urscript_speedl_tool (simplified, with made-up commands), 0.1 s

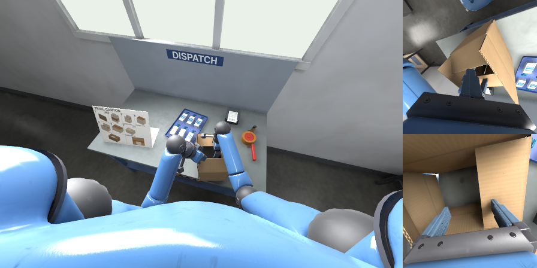R 87 765 374, -7 100 0, -3 -1 100, 94. L 12 645 263, 48 87 12, -66 27 70, 0. Base. Camera 975, 0 84 54, 100 0 0

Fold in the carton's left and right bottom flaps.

right: speedl(in_tool([0.000, 0.000, 0.000, 0.00, 0.00, 0.00]), a=5)
right: rq_move(1)
left: speedl(in_tool([0.020, -0.043, 0.055, -0.36, 0.08, 1.36]), a=5)
left: rq_move(254)
set_base([0.000, 0.000, 0.00])
